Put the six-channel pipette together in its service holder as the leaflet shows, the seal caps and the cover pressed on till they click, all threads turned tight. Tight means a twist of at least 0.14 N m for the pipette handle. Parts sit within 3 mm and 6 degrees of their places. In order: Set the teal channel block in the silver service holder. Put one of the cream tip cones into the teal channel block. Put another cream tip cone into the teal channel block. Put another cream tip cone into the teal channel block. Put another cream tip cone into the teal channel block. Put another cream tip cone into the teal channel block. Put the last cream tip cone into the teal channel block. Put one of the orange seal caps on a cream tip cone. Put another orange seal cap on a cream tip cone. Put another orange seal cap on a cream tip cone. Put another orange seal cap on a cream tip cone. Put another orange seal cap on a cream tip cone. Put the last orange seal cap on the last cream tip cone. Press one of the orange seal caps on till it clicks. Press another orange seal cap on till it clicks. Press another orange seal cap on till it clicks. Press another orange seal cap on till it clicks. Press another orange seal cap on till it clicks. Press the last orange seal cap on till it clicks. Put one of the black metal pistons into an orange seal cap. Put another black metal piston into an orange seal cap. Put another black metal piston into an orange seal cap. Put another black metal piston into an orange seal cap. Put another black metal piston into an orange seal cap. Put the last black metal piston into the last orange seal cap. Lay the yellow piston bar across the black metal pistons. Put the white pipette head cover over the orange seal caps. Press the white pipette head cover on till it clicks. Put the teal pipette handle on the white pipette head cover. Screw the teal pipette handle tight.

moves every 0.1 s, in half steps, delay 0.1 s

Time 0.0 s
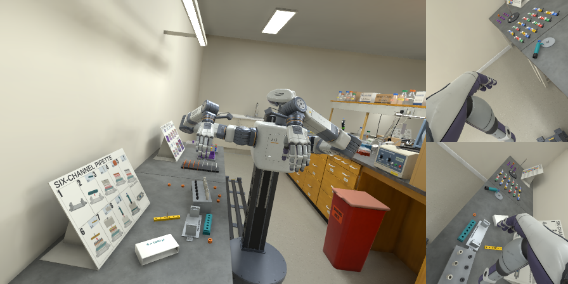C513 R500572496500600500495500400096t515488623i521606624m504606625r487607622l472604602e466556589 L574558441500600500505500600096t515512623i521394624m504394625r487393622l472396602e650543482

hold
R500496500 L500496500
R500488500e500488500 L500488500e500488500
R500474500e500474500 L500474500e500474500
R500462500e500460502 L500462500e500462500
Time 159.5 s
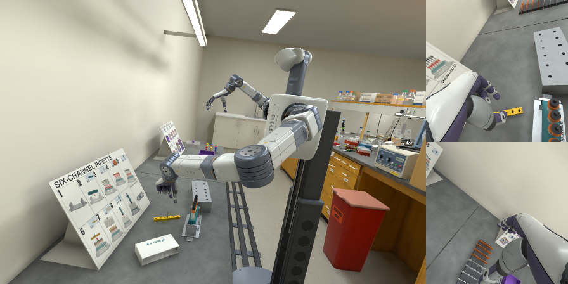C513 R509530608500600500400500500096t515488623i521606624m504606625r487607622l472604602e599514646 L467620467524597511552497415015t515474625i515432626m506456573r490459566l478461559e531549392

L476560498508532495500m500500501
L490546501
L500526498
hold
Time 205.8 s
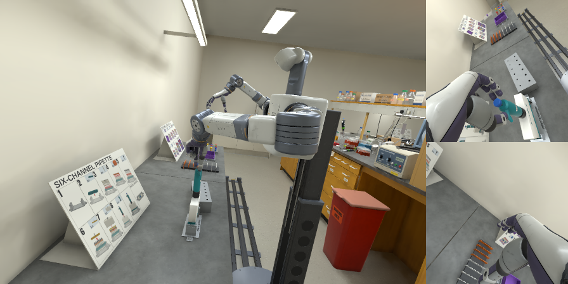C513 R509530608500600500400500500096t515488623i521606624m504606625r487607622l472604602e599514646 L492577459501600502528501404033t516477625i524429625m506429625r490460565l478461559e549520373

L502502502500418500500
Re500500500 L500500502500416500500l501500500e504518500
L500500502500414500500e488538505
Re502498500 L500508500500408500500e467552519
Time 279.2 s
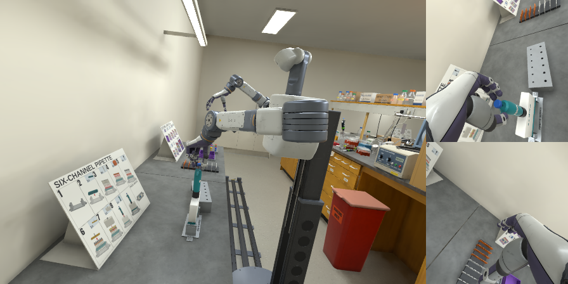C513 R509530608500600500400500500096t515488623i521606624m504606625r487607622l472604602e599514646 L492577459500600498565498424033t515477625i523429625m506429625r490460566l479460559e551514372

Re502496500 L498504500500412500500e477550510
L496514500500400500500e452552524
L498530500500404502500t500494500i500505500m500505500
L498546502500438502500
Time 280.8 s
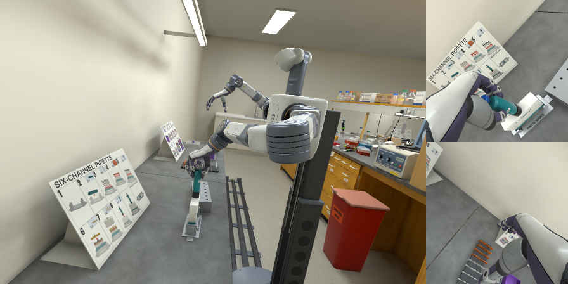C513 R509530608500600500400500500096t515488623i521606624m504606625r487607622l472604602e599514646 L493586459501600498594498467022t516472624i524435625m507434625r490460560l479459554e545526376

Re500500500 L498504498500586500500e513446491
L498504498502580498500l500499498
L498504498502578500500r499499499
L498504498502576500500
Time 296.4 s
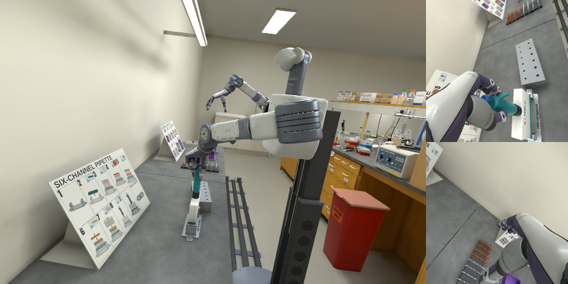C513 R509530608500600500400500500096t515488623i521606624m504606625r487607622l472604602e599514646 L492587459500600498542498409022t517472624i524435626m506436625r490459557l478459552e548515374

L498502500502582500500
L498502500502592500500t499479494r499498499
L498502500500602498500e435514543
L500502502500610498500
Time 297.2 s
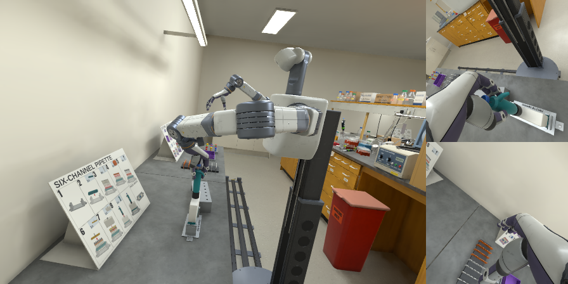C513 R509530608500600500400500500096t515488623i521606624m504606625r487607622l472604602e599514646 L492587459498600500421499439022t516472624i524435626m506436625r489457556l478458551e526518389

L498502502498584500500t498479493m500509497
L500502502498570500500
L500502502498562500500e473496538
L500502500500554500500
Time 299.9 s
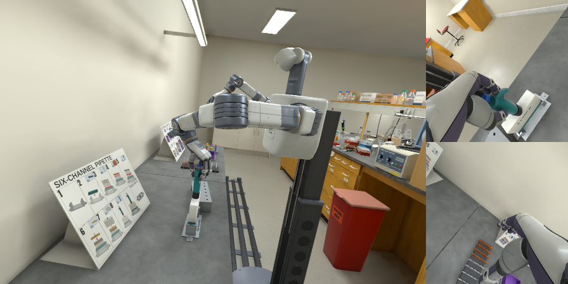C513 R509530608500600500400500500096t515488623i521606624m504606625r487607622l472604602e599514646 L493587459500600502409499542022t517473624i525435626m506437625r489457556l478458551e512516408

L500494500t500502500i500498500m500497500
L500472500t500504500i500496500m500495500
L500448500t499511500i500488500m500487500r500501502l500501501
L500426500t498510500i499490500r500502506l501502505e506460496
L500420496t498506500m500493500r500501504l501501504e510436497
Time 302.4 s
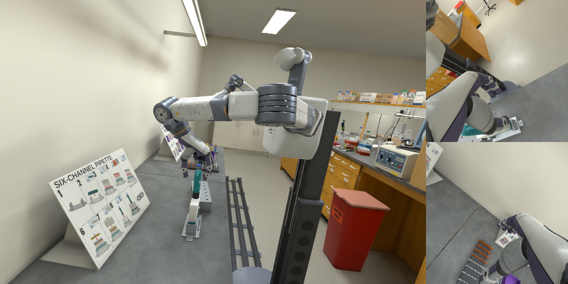C513 R509530608500600500400500500096t515488623i521606624m504606625r487607622l472604602e599514646 L491570417499600501400499494046t515484624i524423626m506423625r490460566l479461559e536507382

hold
hold
hold
hold
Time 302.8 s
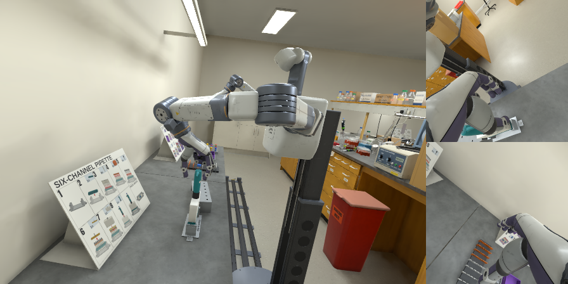C513 R509530608500600500400500500096t515488623i521606624m504606625r487607622l472604602e599514646 L491570417499600501400499494046t515484624i524423626m506423625r490460566l479461559e536507382

done
